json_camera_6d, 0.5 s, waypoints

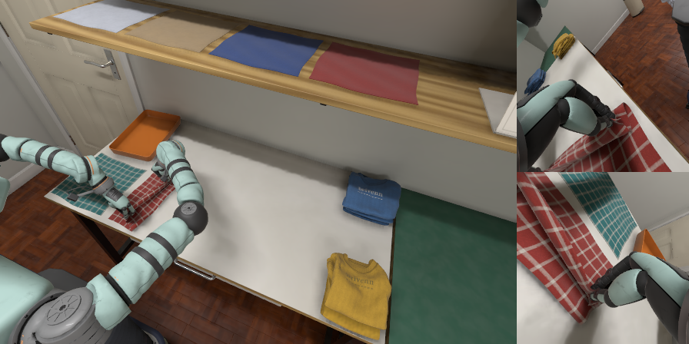R -364 28 1039, 12 62 78, -91 -24 33, 0, tips 13 32 105, 18 40 105, 3 40 106. L -453 148 903, -5 68 74, -92 -31 23, 0, tips 10 -36 103, 18 -41 105, 2 -42 106. Base. Camera 1641, 5 -67 -74
{"right": {"position": [-0.364, 0.028, 1.039], "rotation": [-0.389, 0.751, -0.533, -0.913, -0.238, 0.330], "gripper": 0.000, "thumb": [0.013, 0.032, 0.105], "index": [0.018, 0.040, 0.105], "middle": [0.003, 0.040, 0.106]}, "left": {"position": [-0.453, 0.148, 0.903], "rotation": [-0.382, 0.667, -0.640, -0.923, -0.313, 0.225], "gripper": 0.000, "thumb": [0.010, -0.036, 0.103], "index": [0.018, -0.041, 0.105], "middle": [0.002, -0.042, 0.106]}, "base": [0.000, 0.000, 0.000]}

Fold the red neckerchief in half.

{"right": {"position": [-0.353, 0.027, 1.028], "rotation": [-0.385, 0.755, -0.531, -0.915, -0.235, 0.329], "gripper": 0.000, "thumb": [0.019, 0.072, 0.080], "index": [0.013, 0.013, 0.087], "middle": [0.005, 0.026, 0.096]}, "left": {"position": [-0.432, 0.146, 0.886], "rotation": [-0.380, 0.666, -0.642, -0.924, -0.311, 0.224], "gripper": 0.000, "thumb": [0.019, -0.071, 0.080], "index": [0.014, -0.015, 0.088], "middle": [0.005, -0.027, 0.097]}, "base": [0.000, 0.000, 0.000]}
